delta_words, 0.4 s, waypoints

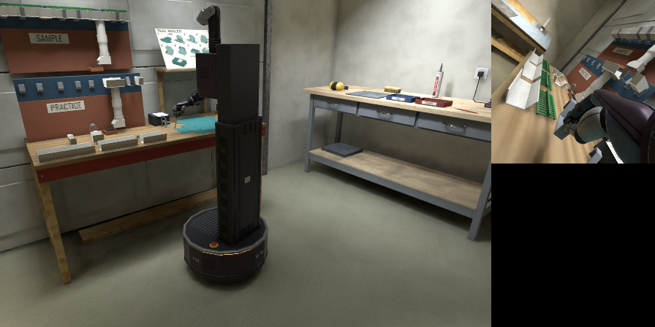R -436 441 2002, -39 92 -7, -91 -39 -16, 0, tips 13 34 103, 20 43 106, 5 44 104, -8 34 49, -18 33 44. Base. Camera 1301, 0 36 93, 100 -1 0

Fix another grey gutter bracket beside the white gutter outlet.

R left 41 up 67 away 37 cw 16 tipleft 1t509543464i492472482m498477483r499501498l500501499
